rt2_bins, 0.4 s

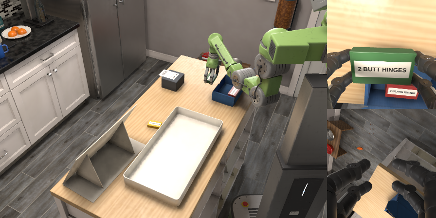R 561 -195 1199, 40 6 -91, -91 1 -40, 29, tips 19 -23 147, 18 23 146, -18 23 147, -18 -23 147. L 521 374 1019, 0 1 -100, 90 -44 -1, 79, tips 18 49 147, 18 -46 147, -18 -46 146, -18 48 147. Base. Camera -1104 675 2133, 77 0 -64, -1 -100 -1

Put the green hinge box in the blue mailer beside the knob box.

0 128 128 128 128 128 128 196 128 128 128 128 128 128 128 128 128 128 128 128 143 60 118 127 128 118 126 128 128 128 128 128 128 128 128 128 128 128 128 128 128 128
